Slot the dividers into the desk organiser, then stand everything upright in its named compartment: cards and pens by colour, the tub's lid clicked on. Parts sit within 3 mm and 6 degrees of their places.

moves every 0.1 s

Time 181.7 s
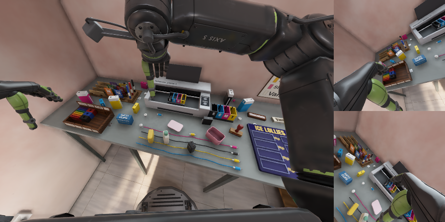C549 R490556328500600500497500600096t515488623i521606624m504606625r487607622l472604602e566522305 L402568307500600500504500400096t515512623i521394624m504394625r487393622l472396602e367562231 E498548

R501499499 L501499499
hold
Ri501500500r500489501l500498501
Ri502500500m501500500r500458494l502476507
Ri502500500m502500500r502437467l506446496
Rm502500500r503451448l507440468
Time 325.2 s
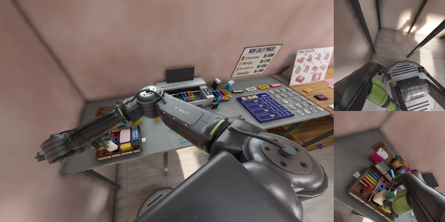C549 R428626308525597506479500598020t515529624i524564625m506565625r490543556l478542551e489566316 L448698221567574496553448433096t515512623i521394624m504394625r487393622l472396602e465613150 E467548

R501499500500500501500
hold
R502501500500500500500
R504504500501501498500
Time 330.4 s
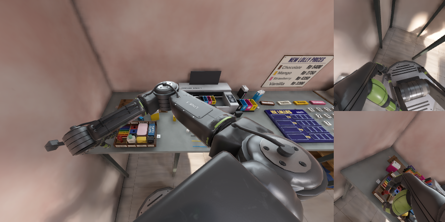C549 R433622310502600501480500598030t515524624i524569625m506569625r490540566l479539560e501568326 L448698221567574496553448433096t515512623i521394624m504394625r487393622l472396602e465613150 E467548

B499498556
B499499542
B500500526
hold
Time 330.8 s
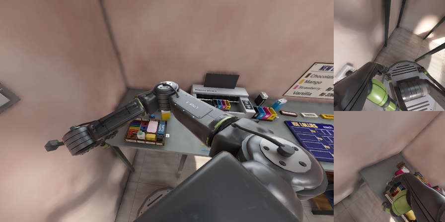C549 R433622310502600501480500598030t515524624i524569625m506569625r490540566l479539560e501568326 L448698221567574497553448433096t515512623i521394624m504394625r487393622l472396602e464613150 E467548

hold
R501500501
hold
hold
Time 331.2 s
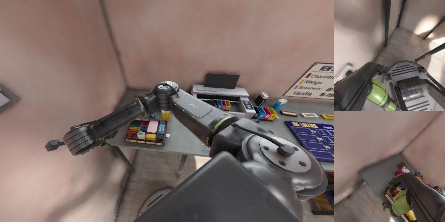C549 R433622310502600501480500598030t515524624i524569625m506569625r490540566l479539560e501568326 L448698221567574496553448433096t515512623i521394624m504394625r487393622l472396602e465613150 E467548

hold
R505493505t500503500i500497500m500498500
R510489512500501500500t500505500i500495500m500496500
R518490524500503500500t500505500i500495500m500496500
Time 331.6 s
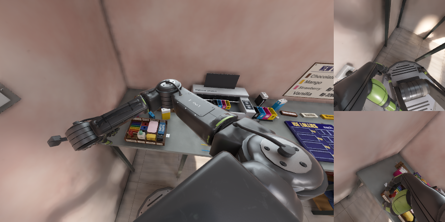C549 R436620313502600501481500598024t515527624i524566625m506567625r490540566l479539560e503567328 L448698221567574496553448433096t515512623i521394624m504394625r487393622l472396602e465613150 E467548

R526496535500504501500t500505500i500495500m500496500
R531499541501504501500t500504500i500496500m500496500e538495519
R533501543501504500500t500502500i499498500m500499500e539493517
R532501543501505500500t501510497i499494498m500495498r500500499l500500498
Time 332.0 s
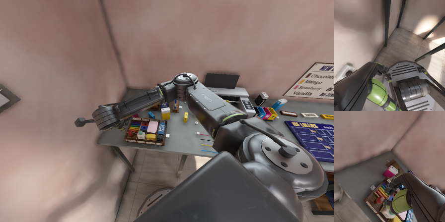C549 R448620331502600501488499599015t515532624i524561625m506563625r490540566l479539560e518565335 L448698221567574496553448433096t515512623i521394624m504394625r487393622l472396602e464613150 E467548

R532501543500505500500t501505498i499497499m500498499r500501500l500500499
R532501542500505501500t501513496i499493498m500494498r500500498l500500498
R532501543501505501500t502519493i499491497m500491497r500500497l501501497e540495507
R532501543501504500500t502520492i499490496m499490496r500500497
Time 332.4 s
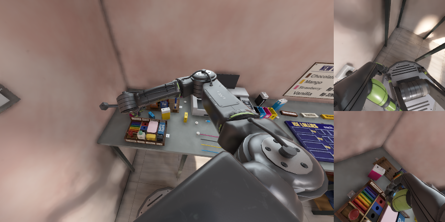C549 R462620349501600502495498600000t516546620i523554623m506555622r490540563l479540557e535564339 L448698221567574496553448433096t515512623i521394624m504394625r487393622l472396602e464613150 E467548

R532501543501504500500t499488504i501506502m500505503r500500502l500500502
R532502542501505500500r500500502l500500502
R532501542501505501500r500500502
R532501543501505501500r500500501l500500501e529496498
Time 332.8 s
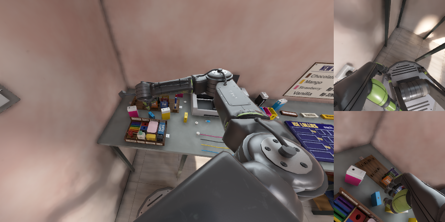C549 R476621367501600502502498600011t515534624i524560625m506561625r490540565l479540558e550563339 L448698221567574496553448433096t515512623i521394624m504394625r487393622l472396602e464613150 E467548

R531501543501505500500i500501500e524494498
R531500543501505500500r500500501e520495498
R531501541501504500500
R530500540501504501500
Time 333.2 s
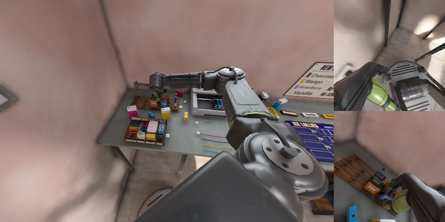C549 R490621386501600503508497600013t515533624i524561625m506561625r490540566l478539559e559561338 L448697221567574496553448433096t515512623i521394624m504394625r487393622l472396602e464613150 E467548

R528501538501504501500
R521501529501503500500
R514500518501502500500
R506499508
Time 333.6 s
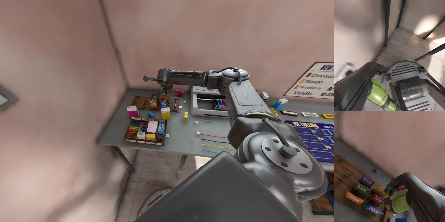C549 R498622397500600504512496599013t515533624i524561625m506561626r490540566l478539559e563561337 L448697220567574496553448433096t515512623i521394624m504394625r487393622l472396602e464613149 E467548

hold
hold
hold
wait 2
R499499499
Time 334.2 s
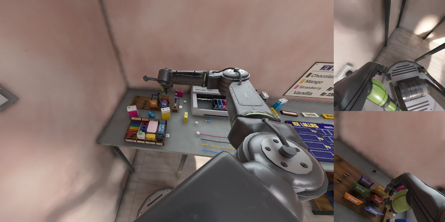C549 R498622397500600504512496599013t515533624i524561625m506561626r490540566l478539559e563562337 L448697221567574496553448433096t515512623i521394624m504394625r487393622l472396602e464613150 E467548

R498499499
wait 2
R500498499
hold
R500503499
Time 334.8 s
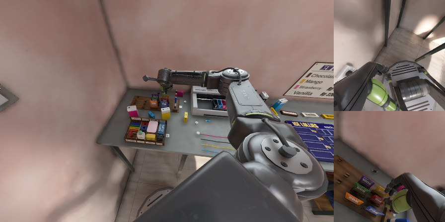C549 R497622397500600504512496599013t515533624i524561625m506561626r490540566l478539559e563562337 L448697221567574496553448433096t515512623i521394624m504394625r487393622l472396602e464613150 E467548

R501512500
R501518500e497504500
R501520500500501500500
R501517500t500505500i500496500m500495500
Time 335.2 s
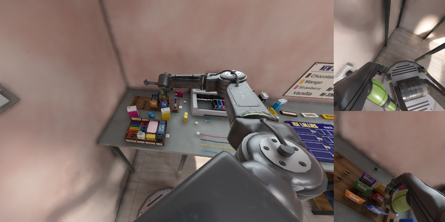C549 R498628397500600504513496599013t515533624i524561625m506561626r490540566l478539559e562564337 L448698221567574496553448433096t515512623i521394624m504394625r487393622l472396602e464613150 E467548

R500514499
R500507499i500495500m500494500
Rt500504500i500495500m500494500
Rt500504500i500495500m500494500
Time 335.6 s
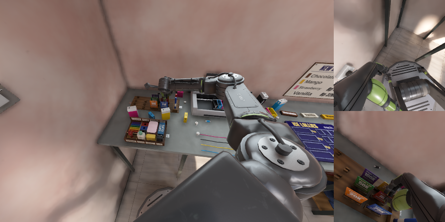C549 R498634397500600504513496599003t515538624i524556625m506555626r490540566l478539559e561566337 L448698221567574496553448433096t515512623i521394624m504394625r487393622l472396602e464613150 E467548

Rt500504500i500495500
R499499499t500503499i499499499m500498498
Rt501507497i499498498m500497497r500500498l501500499
Rt501512496i499497498m499495497r500500497l501500497
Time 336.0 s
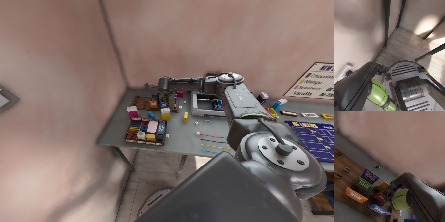C549 R498634397500600504513496599000t515539624i523553625m507553625r490540566l479539559e561566337 L448698221567574496553448433096t515512623i521394624m504394625r487393622l472396602e464613150 E467548

R500494499t501511496m499494497
R500485499i499495498r500500497l501500497
R500475499r500500497
R499467498r500500497l500500498
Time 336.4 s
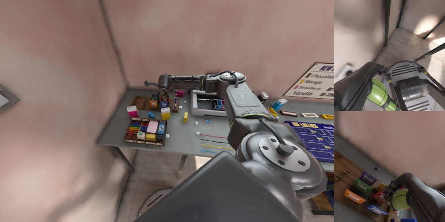C549 R498630397500600504513496599000t515540624i524553625m506553625r490540562l479539556e562564337 L448698220567574496553448433096t515512623i521394624m504394625r487393622l472396602e464613150 E467548

R498463497r500500497l500500498
R495461494e502484501
R491463487r500501497l500501498e501482501
R485466479500500501500
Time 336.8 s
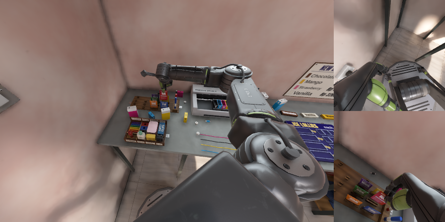C549 R496612394500600504513496599000t515540624i524553625m506552625r491540558l479540553e563557337 L448698221567574496553448433096t515512623i521394624m504394625r487393622l472396602e464613150 E467548

R479474471
R473484465501500502500r499501499l500501499
R470495461500500502500
R469502458500500503500
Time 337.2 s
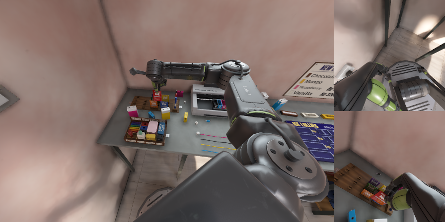C549 R485605381497600505514495599000t515540624i524553625m506552625r490541557l478541551e559555338 L448697221567574496553448433096t515512623i521394624m504394625r487393622l472396602e464613150 E467548

R469507457500500503500r500501499e478504503
R469508457500500502500e474504503
R468507457500500502500e469505502
R469509457500500502500e467507501
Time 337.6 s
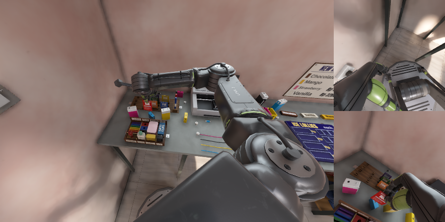C549 R472610362494600506514495599000t515540624i524553625m506552625r490542556l478541551e548559340 L448699221567574496553448433096t515512623i521394624m504394625r487393622l472396602e464613150 E467548

R469507458500500503500e465507499
R470510458500500502500e466510498
R472510462500500503500e466509496
R476517466
